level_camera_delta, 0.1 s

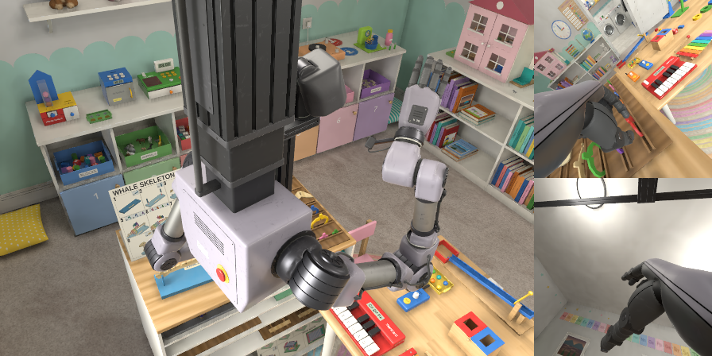R 366 479 936, 39 -4 92, 0 -100 -4, 96, tips 15 -12 123, 26 105 124, 5 106 125, -16 106 122, -40 102 103. L 34 1265 1135, 1 100 1, -94 2 -35, 12, tips 15 -28 124, 22 -65 126, 5 -44 74, -11 -41 66, -27 -38 60. Base. Camera 1388, 1 64 77, 100 -2 0

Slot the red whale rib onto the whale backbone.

Rt500500500i500500500r500500500 L511504512501483499501t500501500i500500499m500500500r500500500l500500500 B500500500
